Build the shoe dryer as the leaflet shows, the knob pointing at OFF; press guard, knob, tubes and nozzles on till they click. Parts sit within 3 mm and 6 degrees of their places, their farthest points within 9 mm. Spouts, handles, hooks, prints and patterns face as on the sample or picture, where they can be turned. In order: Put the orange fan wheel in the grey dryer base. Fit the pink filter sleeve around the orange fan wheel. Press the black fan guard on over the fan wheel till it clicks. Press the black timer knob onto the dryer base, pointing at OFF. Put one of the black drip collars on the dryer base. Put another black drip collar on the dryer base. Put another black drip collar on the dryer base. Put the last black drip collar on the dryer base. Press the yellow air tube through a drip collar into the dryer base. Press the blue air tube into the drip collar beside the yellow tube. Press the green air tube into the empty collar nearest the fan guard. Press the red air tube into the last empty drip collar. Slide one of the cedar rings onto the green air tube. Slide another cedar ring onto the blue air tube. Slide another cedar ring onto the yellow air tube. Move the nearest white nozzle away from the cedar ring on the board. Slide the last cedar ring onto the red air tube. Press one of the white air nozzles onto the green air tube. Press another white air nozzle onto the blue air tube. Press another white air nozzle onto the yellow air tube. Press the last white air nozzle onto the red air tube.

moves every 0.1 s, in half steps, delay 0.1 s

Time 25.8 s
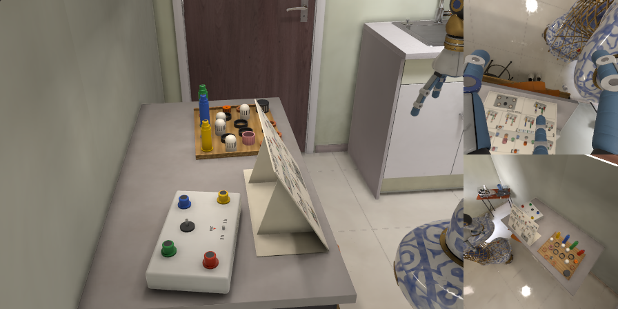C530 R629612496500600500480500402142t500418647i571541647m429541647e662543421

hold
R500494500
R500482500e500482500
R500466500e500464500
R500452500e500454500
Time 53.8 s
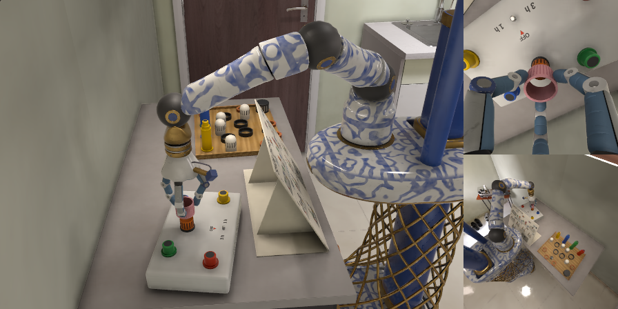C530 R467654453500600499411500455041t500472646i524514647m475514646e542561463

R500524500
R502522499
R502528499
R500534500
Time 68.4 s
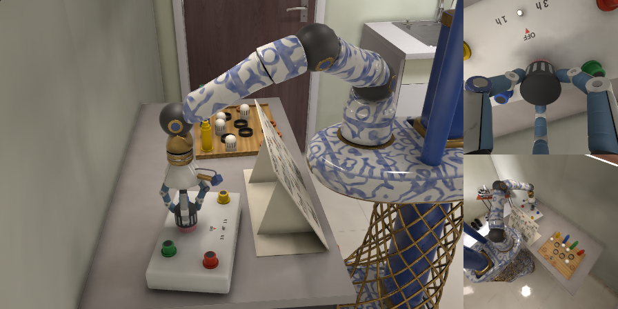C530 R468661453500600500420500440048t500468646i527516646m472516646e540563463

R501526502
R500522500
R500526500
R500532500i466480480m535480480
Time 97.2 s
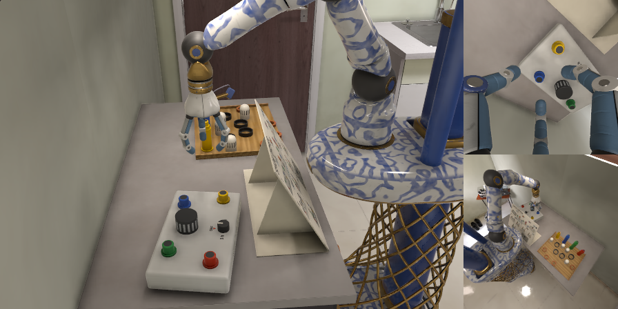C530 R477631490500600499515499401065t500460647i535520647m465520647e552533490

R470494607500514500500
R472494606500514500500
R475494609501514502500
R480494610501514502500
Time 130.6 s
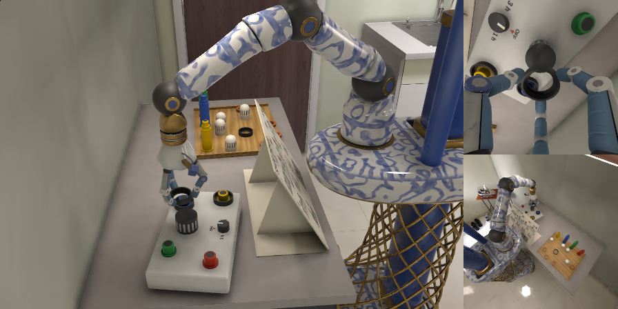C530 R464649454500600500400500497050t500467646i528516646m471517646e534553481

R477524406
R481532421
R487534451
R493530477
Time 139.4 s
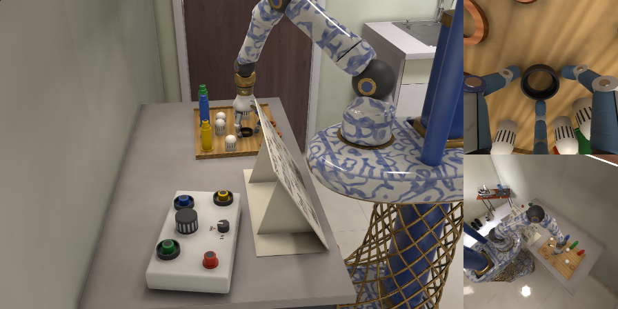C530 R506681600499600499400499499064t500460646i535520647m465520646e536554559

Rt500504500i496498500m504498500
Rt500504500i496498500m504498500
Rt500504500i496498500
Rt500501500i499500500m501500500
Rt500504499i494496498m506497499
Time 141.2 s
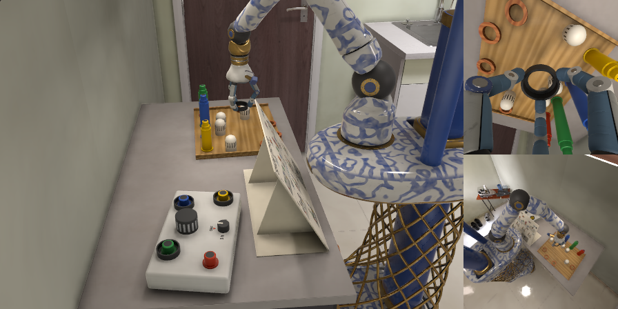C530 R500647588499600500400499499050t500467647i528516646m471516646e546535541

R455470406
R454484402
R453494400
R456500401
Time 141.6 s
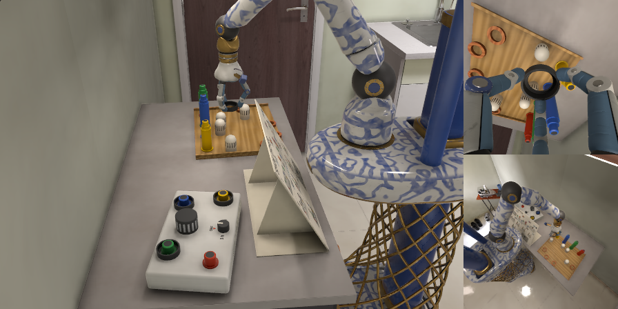C530 R491640568499600500400499499050t500467647i528516646m471516646e548531531

R456506401
R459508398
R461508397e483508453
R467508397
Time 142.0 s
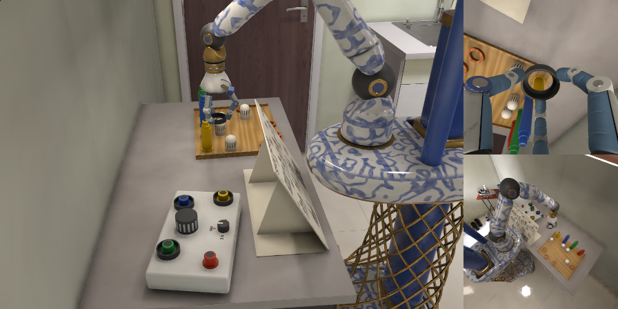C530 R482641546500600500400500499050t500467647i528516646m471516646e545532522

R470510394
R474510394
R479508396
R483508395
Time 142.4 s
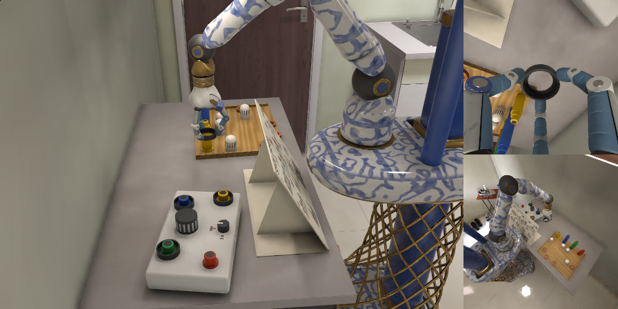C530 R476643524500600500400500499050t500467647i528516646m471516646e542534513

R486508391
R491510392500498500500
R495508392
R501508392
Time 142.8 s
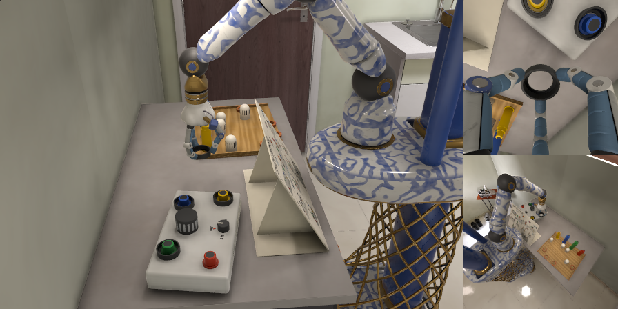C530 R473645501500600500400500499050t500467647i528516646m471516646e541537503

R504508393
R508508393
R512510391
R515508393
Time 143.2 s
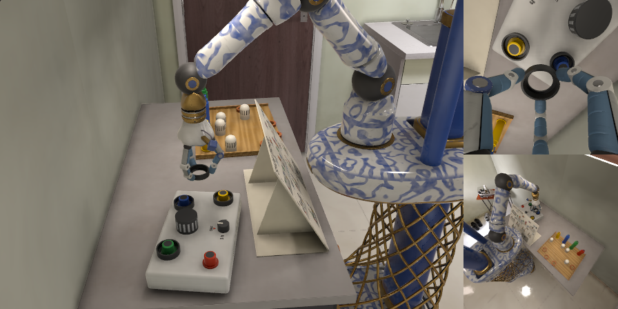C530 R474647478500600500400500498050t500467647i528516646m471516646e541540493

R517510394
R517510394
R519512393t500511496i488492495
R518514391
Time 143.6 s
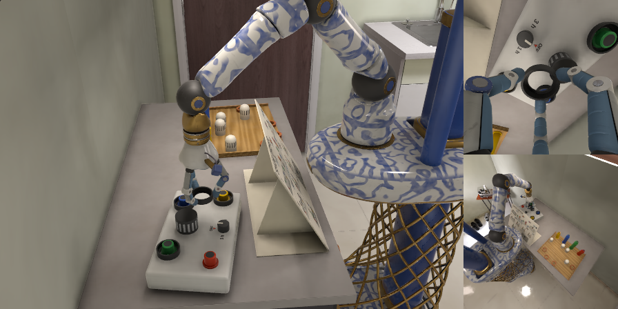C530 R478649455501600500400501498050t500467647i528516646m471516646e542544483

R517516394
R516520401
R515522410
R511524431
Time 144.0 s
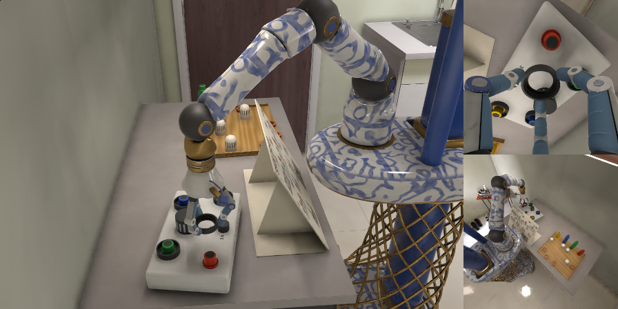C530 R482653432501600501400501498050t500467646i529516646m472516646e542552472

R507524458
R503518481
R500508496
R500502500
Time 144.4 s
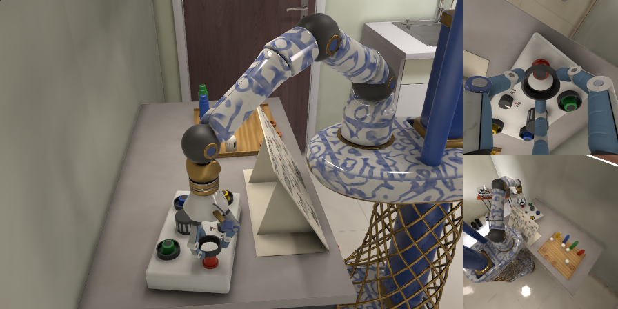C530 R484658422501600500400501498050t500467646i529516646m472516646e541558466

R501500502498500501500
hold
hold
R498510501
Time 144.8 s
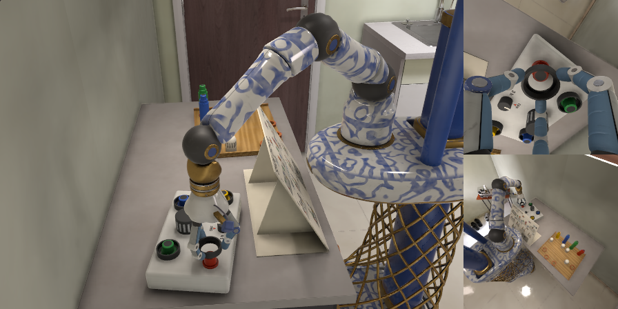C530 R484658422500600500400500498050t500467646i529516646m472516646e541558466

R500520500
R500522500
R501520502
R501526502
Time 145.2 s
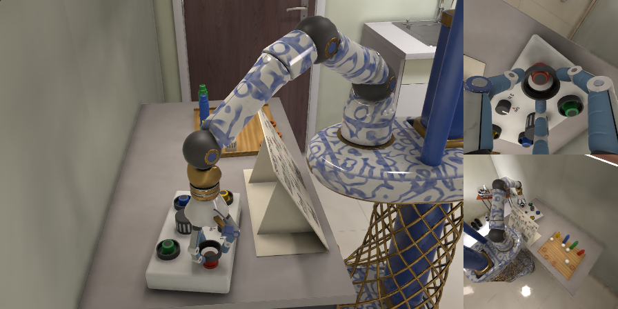C530 R484661422500600500400500498050t500467646i529516646m472516646e541560466

R500530500500498500500
R500528500i486493496m512492496
R500520500500500500500
R500510500
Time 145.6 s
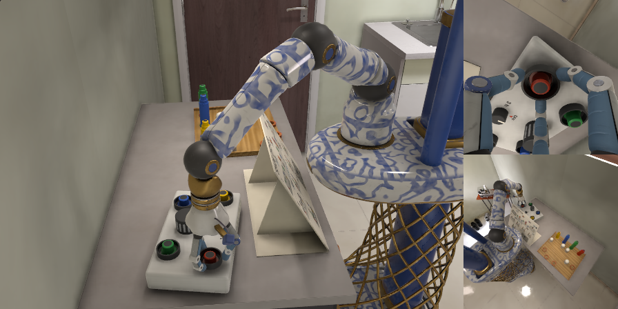C530 R484667422501600500400501497050t500467646i529516646m472516646e539563465

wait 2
Rt500508498i490494497m509494497
Rt500503499i497498499m503498499
Rt500499500i501500500m499500500
Rt500499500i501501500m499501500
Rt500498500i502501500m499501500
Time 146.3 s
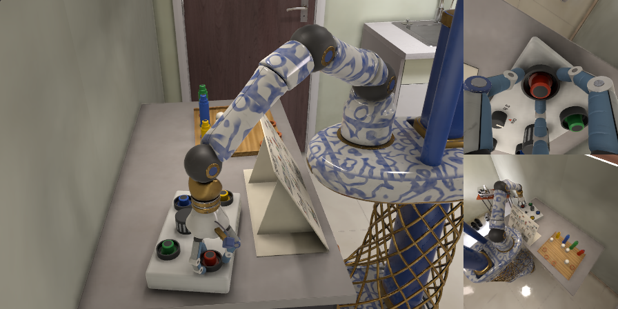C530 R484668422500600500400500498053t500466646i530517647m470517646e539563465

Rt500498500i502501500m498501500
Rt500495500i505503500m496502500
hold
Ri503502500m497502500
hold
R500496500
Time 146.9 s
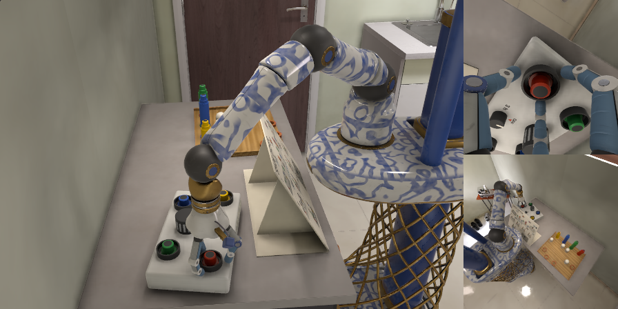C530 R484668422500600500400500498063t500461646i534520647m466519646e539563465

R501484502
R500470504
R496452521e512470513
R489442543
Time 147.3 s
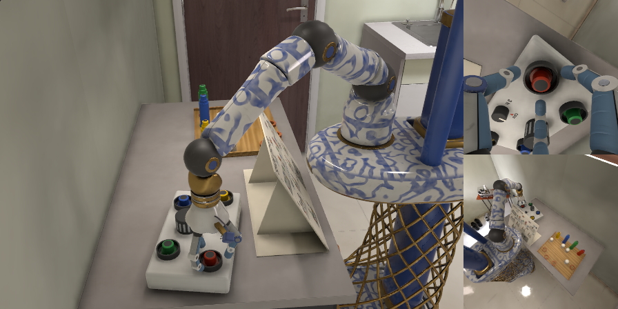C530 R484664423500600499400500498064t500460646i535520647m465520646e540561465

R484444567
R478456589500498500500
R475470599
R475478603502496499500
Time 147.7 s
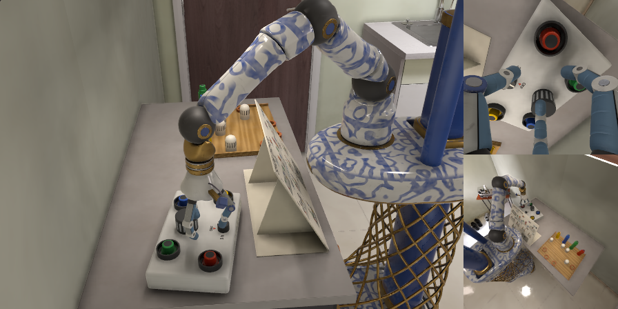C530 R480654438500600499400500497064t500460646i535520647m465520646e541552473

R475484603
R474488606502496499500
R476490607499496498500
R478492606499496498500
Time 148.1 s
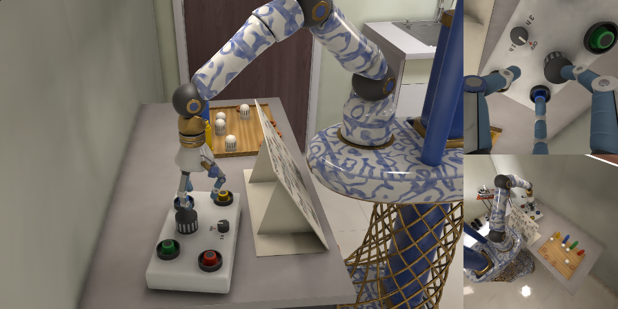C530 R474650460500600499400500494064t500460646i535520647m465520646e539545484

R480492605502496499500
R482492604503496501500
R485494606500496500500
R487494607500496500500
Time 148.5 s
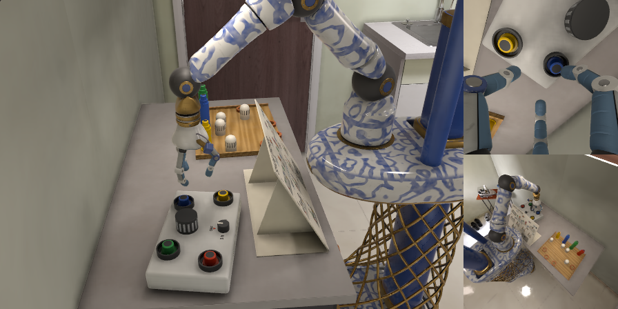C530 R470649483500600499400500491064t500460646i535520647m465520646e537542495

R492492607
R493492606502496499500
R497492609
R499492608500496500500
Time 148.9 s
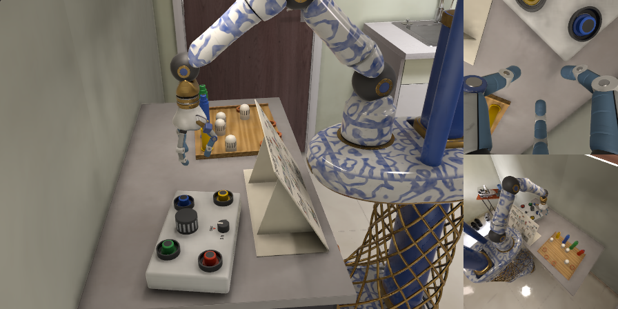C530 R468647505500600499401500488064t500460646i535520647m465520646e536540506

R502492605500496500500
R503492609500496500500e497498540
R505492608502496499500
R509494607502496499500
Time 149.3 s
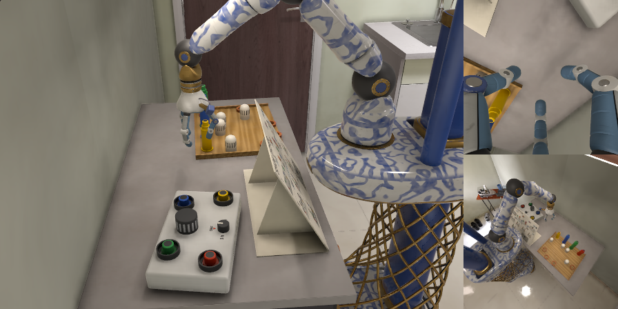C530 R468646528500600498401500485064t500460646i535520647m465520646e535539516

R511494608
R511496606500498500500
R509498607
R509502607501498502500
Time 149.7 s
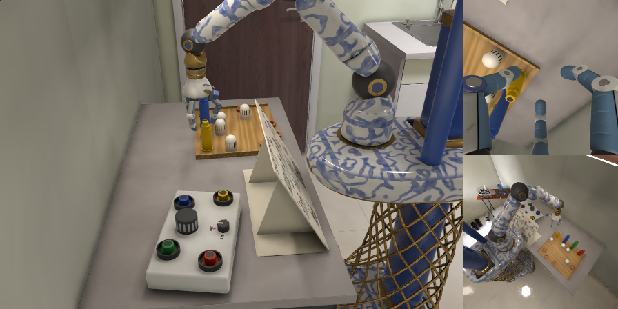C530 R470645551500600498401500483064t500460646i535520647m465520646e535540525

R509508598
R509514581
R505518554502500499500
R500518528
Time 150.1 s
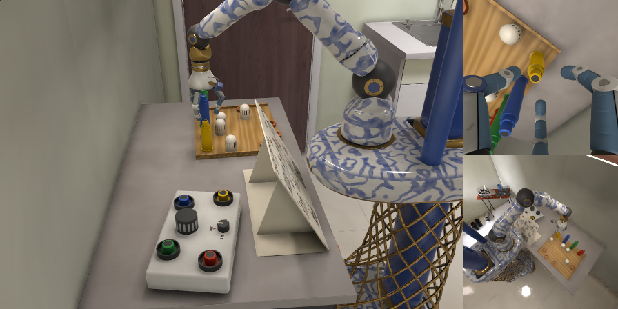C530 R471647570500600498402499482064t500460646i535520647m465520646e534543536

R501514508
R501504502
hold
hold
R499514498t500502500i498499500m502499500
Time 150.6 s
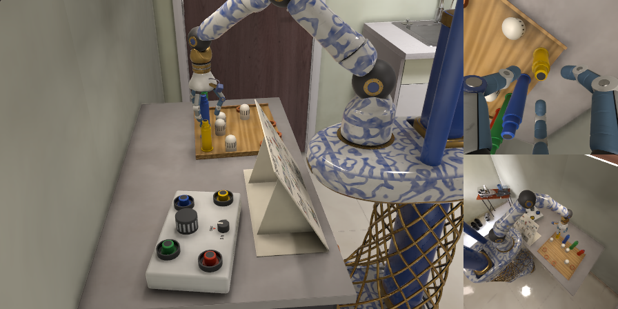C530 R471649573500600499402500482064t500460646i535520647m465520646e532545538

R499528498t500504500i496497500m504498500
R500540500t500504500
R500546500t500504500i496497500m504498500
R500538500t500504500i496498500m504498500
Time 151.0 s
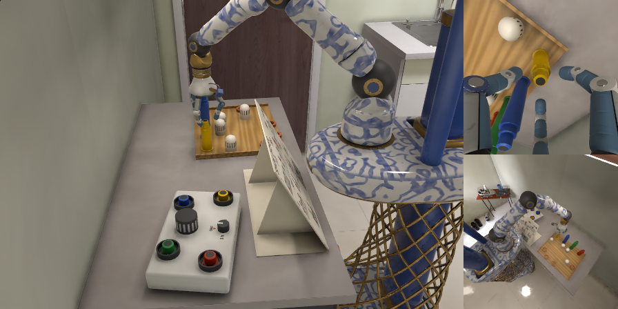C530 R471654573500600499402500482057t500464646i532518647m468518646e530547538

R500526500t500504500i496498500m504498500
R500510500t500501500m502499500
Rt500505499i493496498m506496498
Rt500501500i499499500m501499500
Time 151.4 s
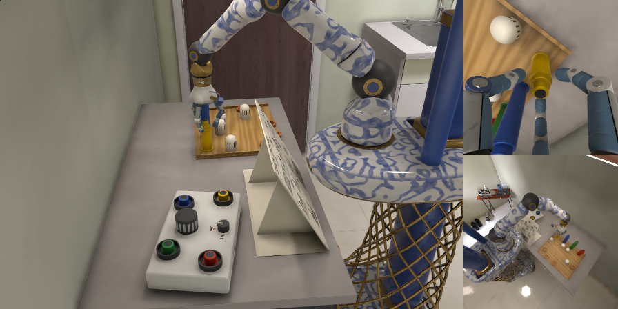C530 R471660573500600499402500482048t500468646i528516647m472516646e528550539

Rt500505499i494497498m506497498
Rt500501501i500500501m500500501
Rt500503501i497499501m502499501
Rt500503501i498499501m502499501
Rt500504500i496498500
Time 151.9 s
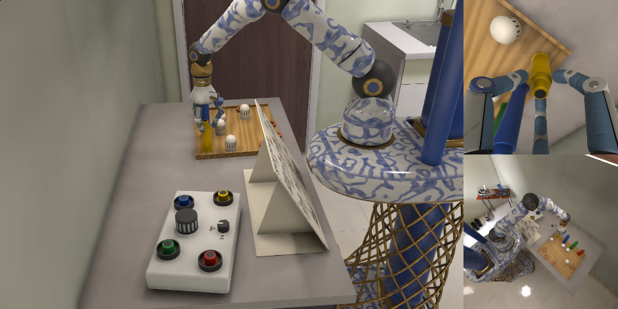C530 R471660573500600499402500482040t500472647i523513646m476514646e529550539

Rt500505500i496497500m504498500
Rt500505500i496498500
Rt500505500i496498500m503498500
Rt500505500i496498500m504498500
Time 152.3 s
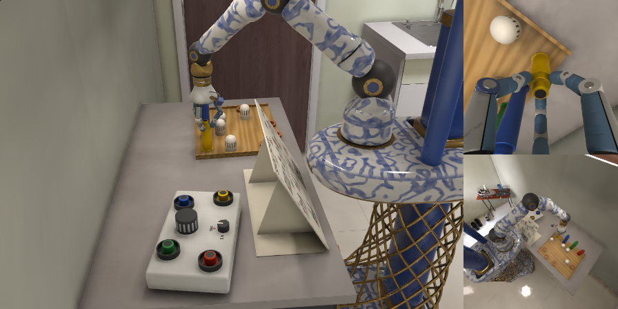C530 R471660573500600499402500482030t500478647i519511647m479512646e529550539

Rt500501500i498499500m504498500
Ri501500500m504498500
Rt500507497i492495496m507496497
Rt500520491i477486486m521488488
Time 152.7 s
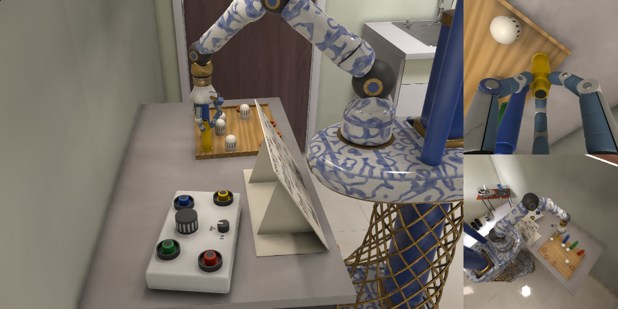C530 R471660573500600499402500482027t500479647i518511647m482511647e529550539

Rt500524487i471483480m526485482
Ri472484482
R500498500t500522488
R500488500t500521489
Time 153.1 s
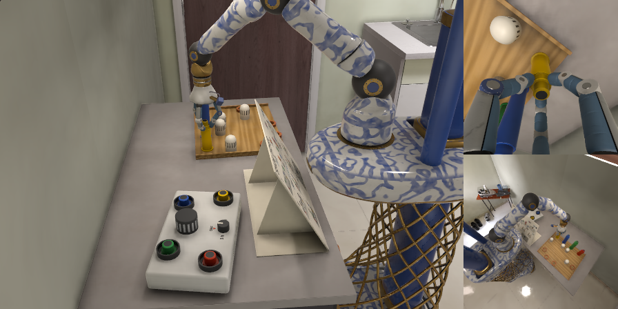C530 R471660573500600499402500482023t500482646i517510646m483510646e529550539

R500478500i473483481
R501466497
R501458493
R506458472
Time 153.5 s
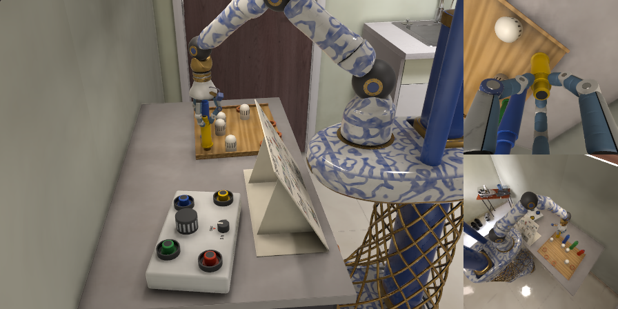C530 R471655572500600499402499482023t500482646i517510646m483510646e530548539

R511464446t500523487i470482478m529483479
R513468421t500526485i467480474m532481476
R517470409t500529482i464478470m534480472
R518472402
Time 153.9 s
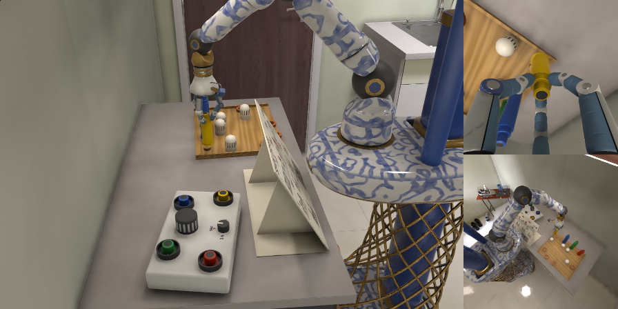C530 R474648560499600499402499482022t500482646i517510646m483510646e535541532

R518474400
R520476399t500528483
R520478399
R518480400
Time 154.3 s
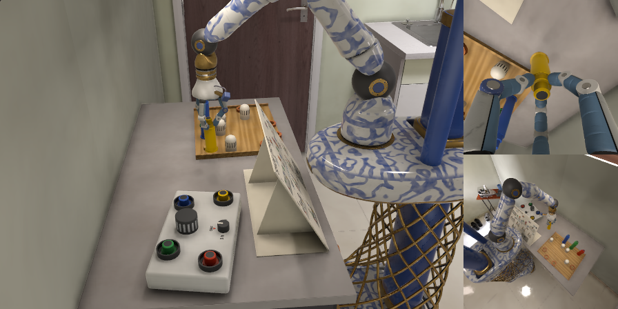C530 R478642538499600500402499482022t500482646i516510646m483510646e542534522

R518480400
R520482399
R520482399497502499500
R518482400
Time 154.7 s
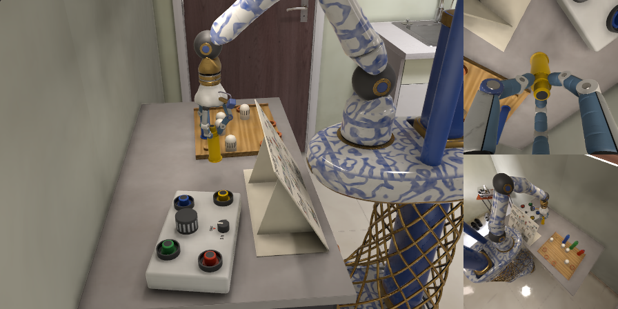C530 R482638517500600500402500483022t500482646i516510646m483510646e548530514

R518484400
R520488399i464479470m535480471
R520490399
R517496409
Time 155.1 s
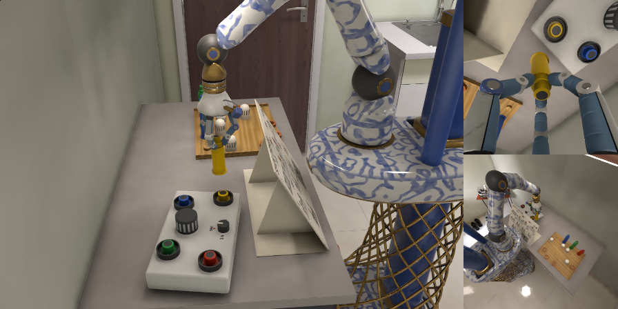C530 R486635495500600499401500483022t500482646i516510646m483510646e553528507

R514502423
R509510449
R504514472500500500500
R502512488t500525485i466480473m533481474
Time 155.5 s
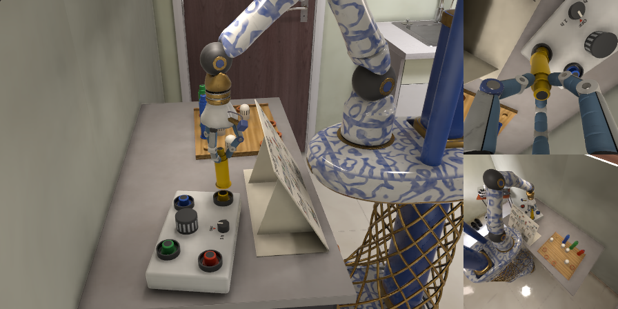C530 R489636481501600499401500483022t500482646i516510646m483510646e554528502

Rt500520490i472483480m527485481
Rt500519490i472484481m526485482
hold
R501500502
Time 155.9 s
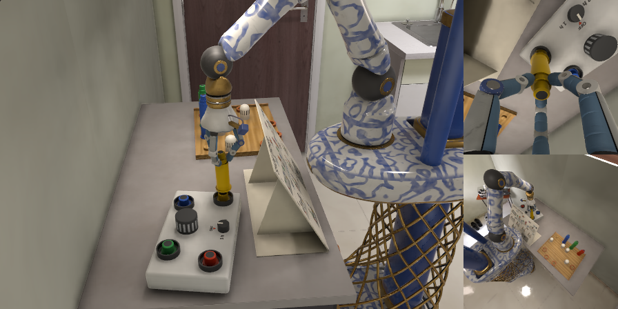C530 R489638480500600499401500483023t500482646i516510646m483510646e553529501

R501510502497500503500e504500494
R501520502499500507500e504500494
R503522501500500506500e500502496
R501522502
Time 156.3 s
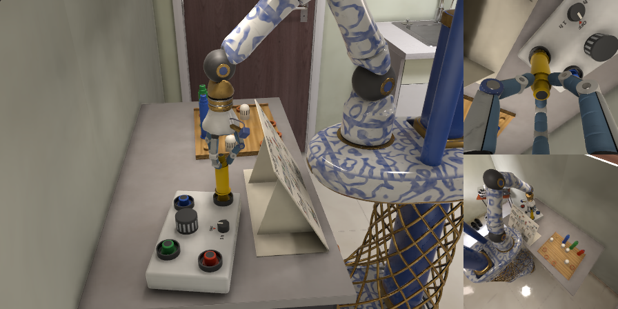C530 R489641481497600499401497483023t500482646i516510646m483510646e554529500

R501526502
R500528500
R500526500
R500522500
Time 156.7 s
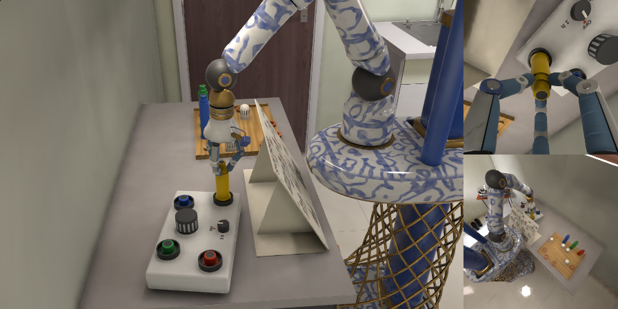C530 R489646481497600499401497484023t500482646i516510646m483510646e551530499

R501522502
R500528500t500522488i469482477m530484478
R501528502t500526485i467480475m532481476
R501526502t500529482i465479471m535480473
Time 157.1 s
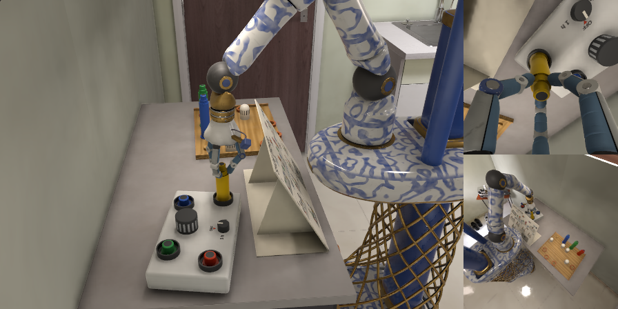C530 R489647480496600498401496483023t500482645i516510646m482510645e550531499

hold
hold
R499518503
R499508503501500497500
R499500503
